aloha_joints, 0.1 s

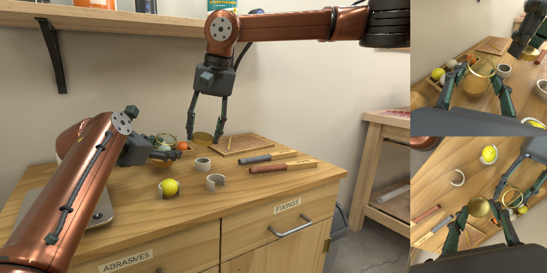R joints 97 35 -78 66 -89 78 -101, 690 6 126, 23 8 -97, 42 89 17, 59. L joints 37 29 -16 95 70 -51 131, 767 92 72, 55 -76 -34, -83 -45 -32, 67. Torso joints 362. Camera 149 270 303, 86 -42 -29, -44 -90 0
[0.652, 0.509, -0.278, 1.649, 1.224, -0.888, 2.282, 0.49, 1.700, 0.604, -1.369, 1.157, -1.556, 1.356, -1.770, 0.43, 0.362]

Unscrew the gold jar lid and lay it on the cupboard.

[0.671, 0.511, -0.269, 1.625, 1.262, -0.932, 2.340, 0.42, 1.644, 0.629, -1.390, 1.154, -1.508, 1.412, -1.452, 0.37, 0.362]
